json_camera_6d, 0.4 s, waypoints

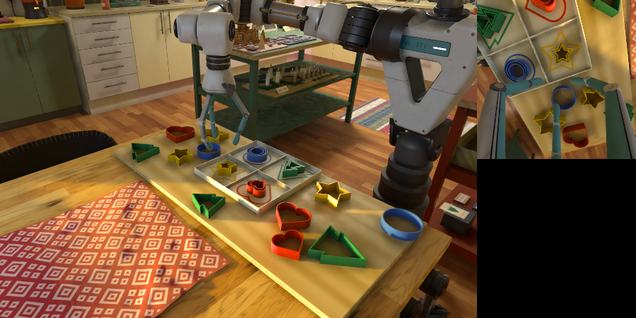R -51 -51 945, -1 87 50, -99 -7 10, 69, tips 0 -41 199, 35 21 199, -36 20 199. Base. Camera 503, 1 -87 -50
{"arm": {"position": [-0.051, -0.051, 0.945], "rotation": [-0.123, 0.495, -0.860, -0.992, -0.066, 0.104], "gripper": 0.069, "thumb": [0.000, -0.041, 0.199], "index": [0.035, 0.021, 0.199], "middle": [-0.036, 0.020, 0.199]}, "base": [0.000, 0.000, 0.000]}

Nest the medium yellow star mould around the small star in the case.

{"arm": {"position": [-0.156, -0.040, 0.947], "rotation": [-0.444, 0.441, -0.780, -0.896, -0.229, 0.381], "gripper": 0.069, "thumb": [0.000, -0.041, 0.199], "index": [0.036, 0.021, 0.199], "middle": [-0.036, 0.020, 0.199]}, "base": [0.000, 0.000, 0.000]}
